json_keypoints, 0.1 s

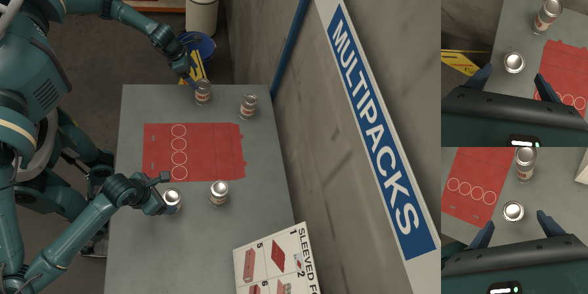R 394 -234 965, 43 27 -86, 53 -85 1, 90. L 504 228 963, 50 1 -87, 1 -100 0, 90. Base. Camera 445 -611 1878, 12 50 -86, 99 -8 9
{"right": {"points": [342.3, -265.7, 1069.1, 364.3, -187.2, 965.2, 423.2, -280.4, 965.8]}, "left": {"points": [444.1, 227.1, 1066.9, 504.0, 172.5, 962.5, 503.4, 283.0, 962.8]}, "base": [0.0, 0.0, 0.000]}

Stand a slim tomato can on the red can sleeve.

{"right": {"points": [342.4, -265.7, 1069.1, 364.3, -187.1, 965.2, 423.2, -280.3, 965.7]}, "left": {"points": [454.0, 228.1, 1049.4, 513.8, 173.6, 945.0, 513.3, 284.0, 945.4]}}
